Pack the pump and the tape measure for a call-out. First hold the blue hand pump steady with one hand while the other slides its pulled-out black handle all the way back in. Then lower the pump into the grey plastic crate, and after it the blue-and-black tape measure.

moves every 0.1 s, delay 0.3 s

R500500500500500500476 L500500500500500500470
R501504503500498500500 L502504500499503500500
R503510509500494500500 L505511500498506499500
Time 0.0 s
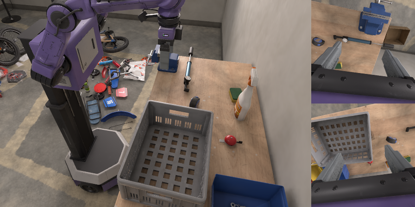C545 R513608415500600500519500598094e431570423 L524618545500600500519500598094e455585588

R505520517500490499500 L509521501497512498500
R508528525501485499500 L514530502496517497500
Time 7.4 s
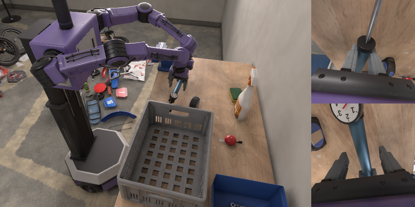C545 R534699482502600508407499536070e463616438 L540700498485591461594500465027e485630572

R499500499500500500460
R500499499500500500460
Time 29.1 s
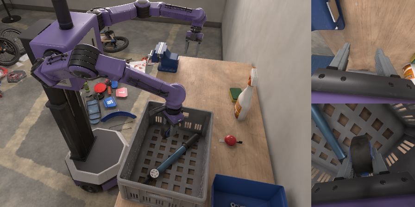C545 R519694400495600497445500584036e448597395 L556682542485591461593500464058e482627579

R500513501
hold
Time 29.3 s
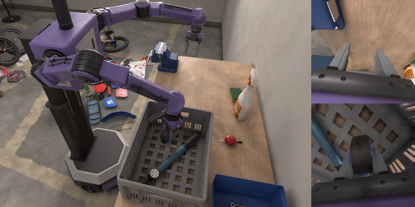C545 R519702400495600497445500584036e450601395 L556682541485591461593500464058e482627579

hold
hold
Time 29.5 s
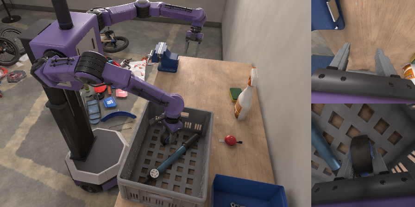C545 R519706400496600497445500584036e452603396 L556682542485591461593500464058e482627579

R499501500500500500524
hold
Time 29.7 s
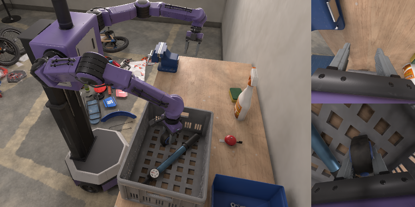C545 R519706400496600497445500584036e452604396 L556682542485591461593500464058e482627579

hold
hold
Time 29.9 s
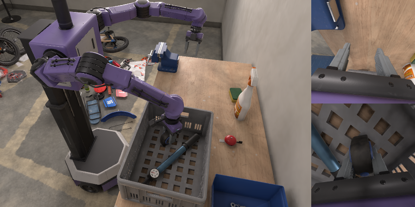C545 R519706400496600497445500584037e452604396 L556682542485591461593500464058e482627579

R500494500
R500484500
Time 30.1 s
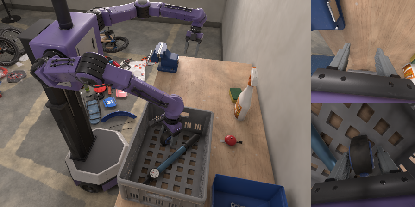C545 R519707401496600497445500584060e452604396 L556682542485591461593500464058e482627579

R501469500
R500455500
R500445500
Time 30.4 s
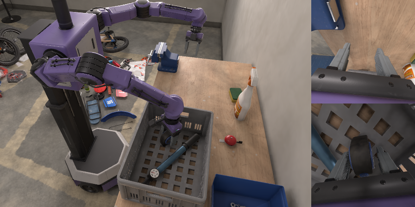C545 R519707400496600497445500584060e452604396 L556682542485591461593500464058e482627579

R499439500
R499436500
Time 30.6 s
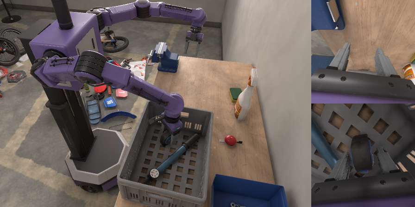C545 R519703400496600497445500584060e451602396 L556682542485591461593500464058e482627579

R500435500
R500436500
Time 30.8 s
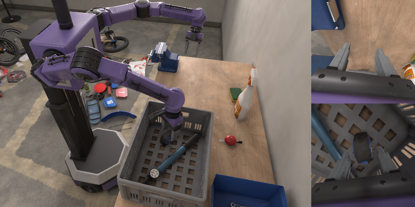C545 R519695400496600497445500584060e449598396 L556682542485591461593500464058e482627579

R500439501
R500446501e489482511
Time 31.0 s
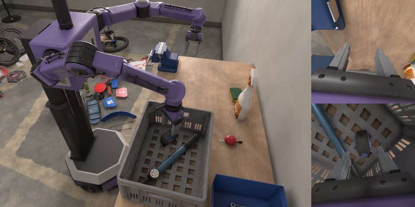C545 R519685400496600497445500584060e446593396 L556682542485591461593500464058e482627579

R500457500
R500470500
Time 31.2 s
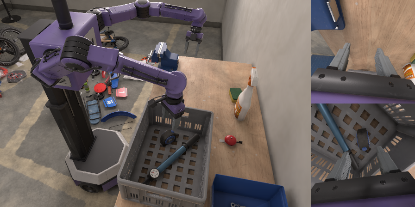C545 R519674400496600497445500584060e443589396 L556682542485591461593500464058e482627579

hold
hold
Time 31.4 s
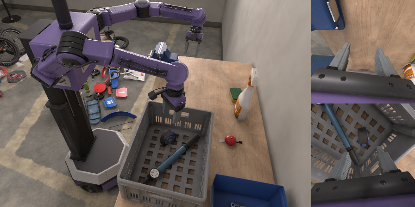C545 R519665400496600497445500584060e441586398 L556682542485591461593500464058e482627579

hold
hold
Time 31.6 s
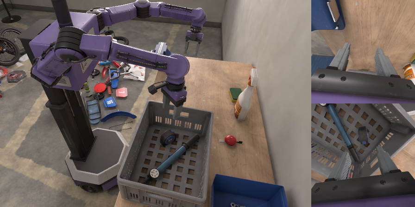C545 R519659400496600497445500584060e440584399 L556682542485591461593500464058e482627579

hold
hold
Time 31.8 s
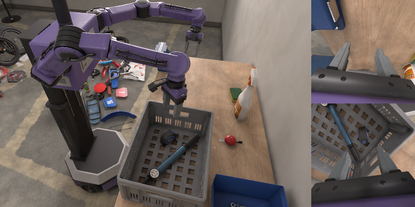C545 R519658401496600497445500584060e439584400 L556682542485591461593500464058e482627579

hold
hold
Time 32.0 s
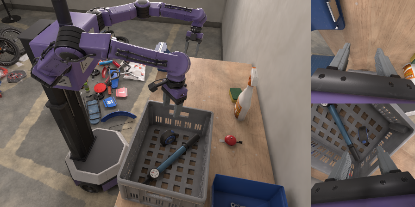C545 R519658400496600497445500584060e439584400 L556682541485591461593500464058e482627579

hold
hold
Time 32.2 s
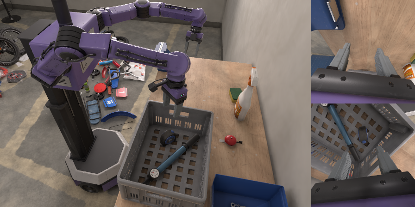C545 R519658400496600497445500584060e439584400 L556682542485591461593500464058e482627579

hold
hold
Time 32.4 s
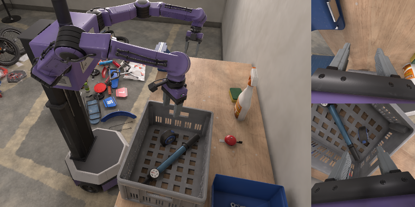C545 R519658400496600497445500584060e439584400 L556682542485591461593500464058e482627579

hold
hold
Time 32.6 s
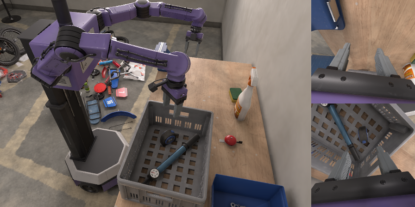C545 R519658400496600497445500584060e439584400 L556682542485591461593500464058e482627579

done
